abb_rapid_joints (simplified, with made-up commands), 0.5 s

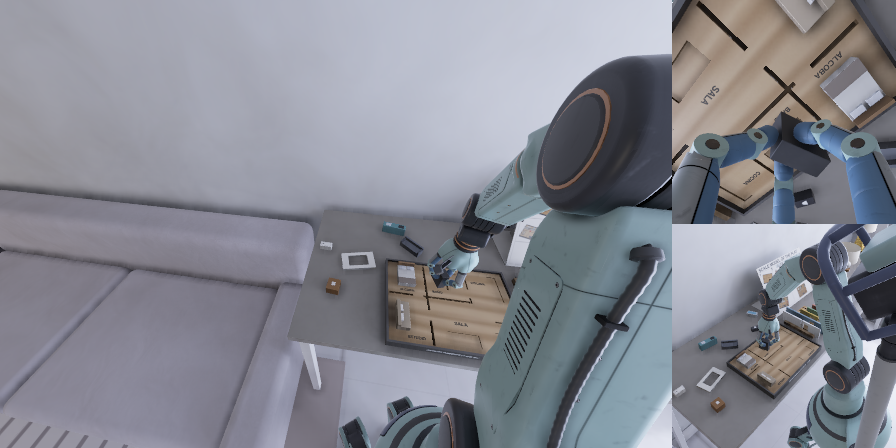R joints 40 11 125 11 37 -34, 281 -245 124, 2 0 -100, 96 -26 2, 19, tips 0 -14 145, 17 9 146, -17 9 146. Torso joints 260. Base. Camera 50 181 692, 67 -26 -69, -36 -93 0
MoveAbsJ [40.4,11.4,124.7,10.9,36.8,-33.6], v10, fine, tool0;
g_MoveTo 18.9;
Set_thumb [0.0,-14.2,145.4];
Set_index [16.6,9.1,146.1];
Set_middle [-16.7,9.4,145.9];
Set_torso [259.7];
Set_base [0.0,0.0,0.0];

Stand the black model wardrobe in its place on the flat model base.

MoveAbsJ [48.3,23.6,113.6,11.8,35.9,-28.0], v300, fine, tool0;
g_MoveTo 3.9;
Set_thumb [0.0,-10.0,143.4];
Set_index [6.6,4.9,141.1];
Set_middle [-6.8,6.2,141.9];
